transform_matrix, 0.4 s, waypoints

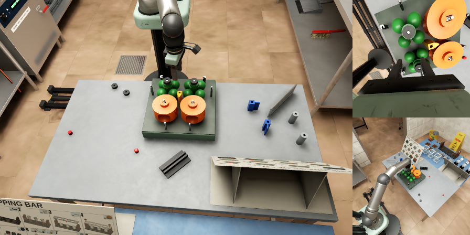R 648 213 191, 0 0 -100, 98 -21 0, 50. Base. Camera 1370 330 912, -56 -11 -82, -10 99 -7
matrix: 0.213 0.977 0.003 0.648 0.977 -0.213 0.000 0.213 0.000 0.003 -1.000 0.191; gripper: 0.050
base: 0.000 0.000 0.000

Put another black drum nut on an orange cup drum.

matrix: -0.275 0.961 0.001 0.624 0.961 0.275 -0.004 0.103 -0.004 0.000 -1.000 0.172
